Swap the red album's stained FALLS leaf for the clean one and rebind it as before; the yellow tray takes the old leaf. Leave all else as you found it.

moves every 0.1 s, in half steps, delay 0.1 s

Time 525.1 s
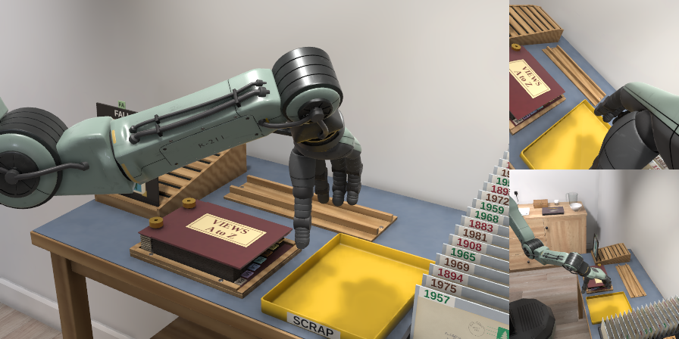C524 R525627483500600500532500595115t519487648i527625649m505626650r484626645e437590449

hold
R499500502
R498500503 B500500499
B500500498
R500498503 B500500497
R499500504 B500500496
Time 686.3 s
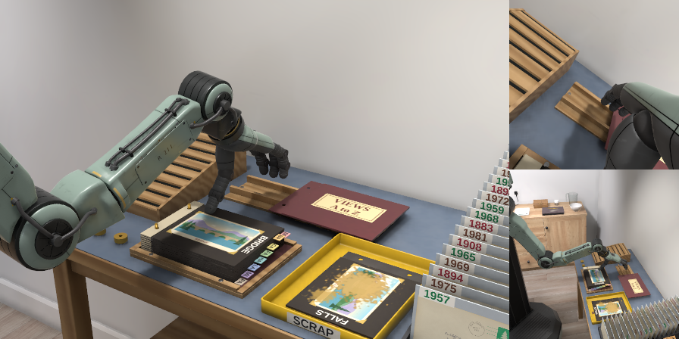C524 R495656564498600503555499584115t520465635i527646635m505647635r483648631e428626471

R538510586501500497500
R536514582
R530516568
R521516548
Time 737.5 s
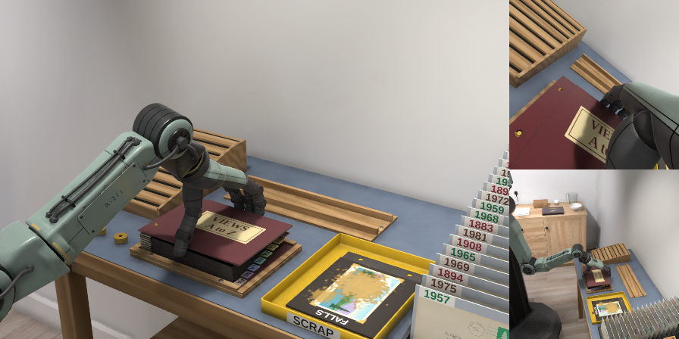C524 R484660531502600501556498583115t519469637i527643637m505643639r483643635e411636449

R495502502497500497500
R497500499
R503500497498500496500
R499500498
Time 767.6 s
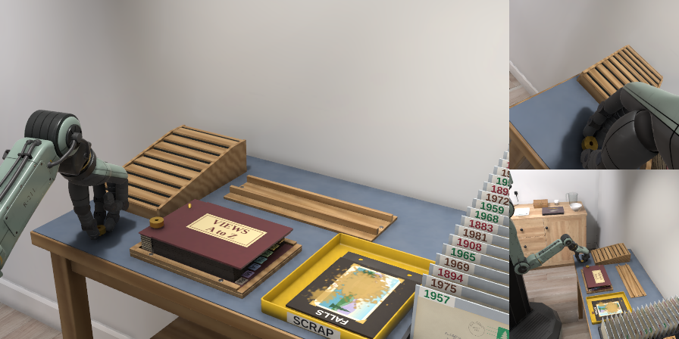C524 R429666548500600500532500595015t519539648i531573650m508572649r486549572e397638441

R500494500
R500490500r500501497
R500486500
R500488500
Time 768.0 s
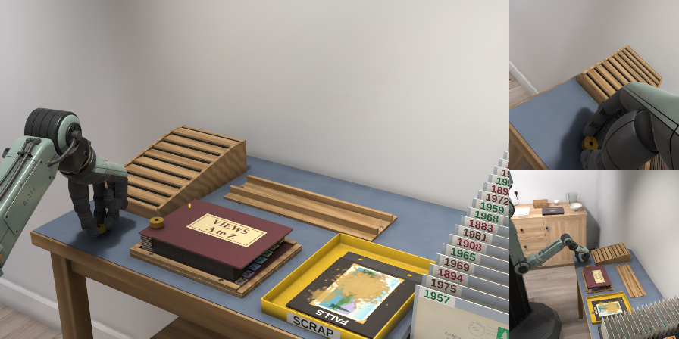C524 R429665548500600500532500595015t519539648i531574650m508572649r486550569e397638441

R500492500t502513497i499492497r500501499
hold
hold
hold
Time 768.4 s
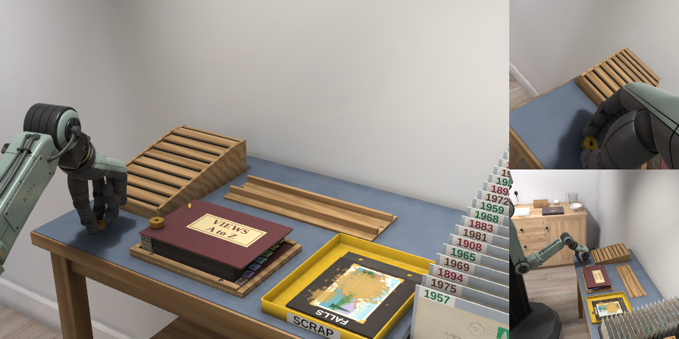C524 R429664548500600500532500595015t519539648i531573650m508572649r486551567e397638442

R509482500
R519464503
R528452503
R535450504
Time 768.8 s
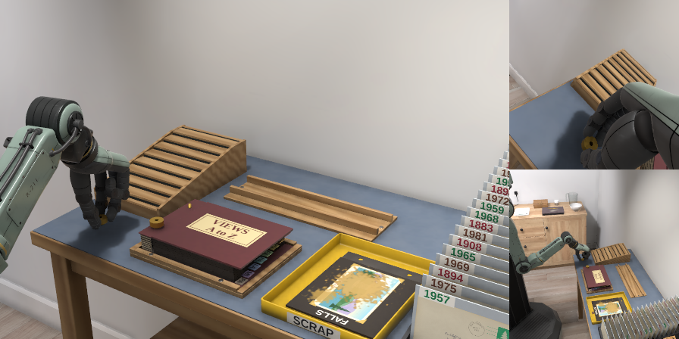C524 R431660548500600500532500595015t519539648i531573650m508572649r486551567e398638444

R544460507
R557476505
R570488506
R580496508
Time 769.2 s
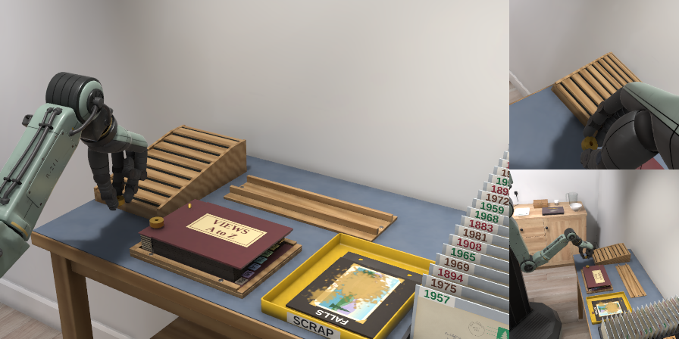C524 R441651549500600500532500595015t519539648i531573650m508572649r486551567e403636451

R585500508
R585500508
R580500508
R573500507
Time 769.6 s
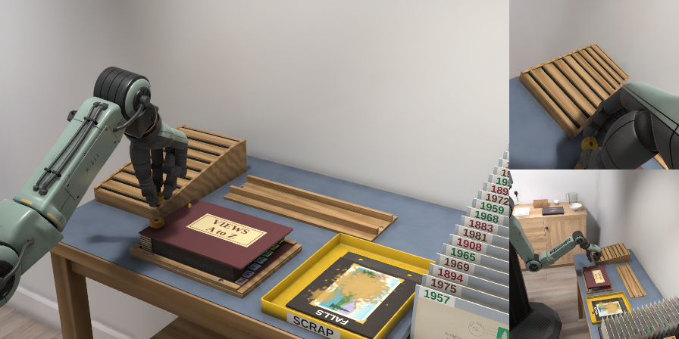C524 R461651551499600500532500595015t519539648i531573650m508572649r486551567e413633460

R551502506
R526504504
R509504500
hold
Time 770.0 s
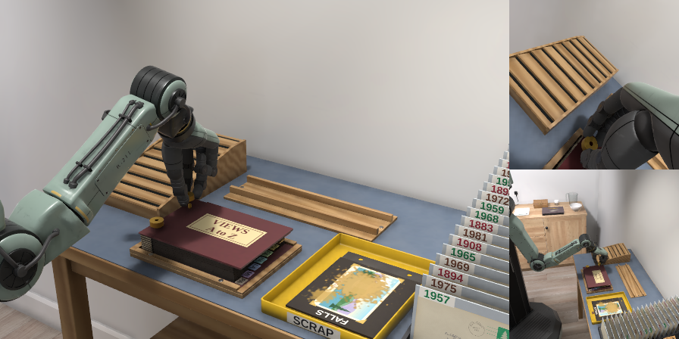C524 R471652552499600500532500595015t519539648i531573650m508572649r486551567e417632462

hold
hold
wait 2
R498498501
hold
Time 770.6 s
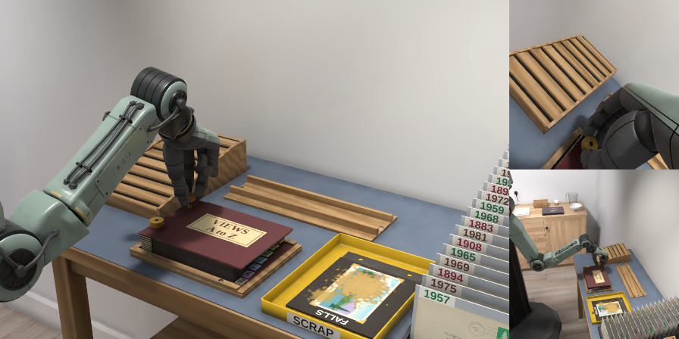C524 R471652552500600500532500595015t519539648i531573650m508572649r486551567e417632462

hold
R500500500
hold
R500502500t502513496i498492497m500496498
R500506500
R502508499
